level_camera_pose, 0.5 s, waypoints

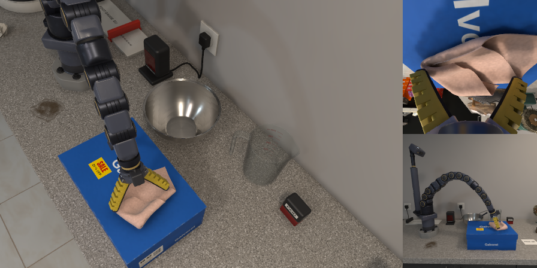R -82 685 313, 20 91 -37, 89 0 46, 82. Camera 1733, 6 81 58, 100 -8 0
R480671328520591463589500546082

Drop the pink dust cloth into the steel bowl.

R481675326520591463589500546072
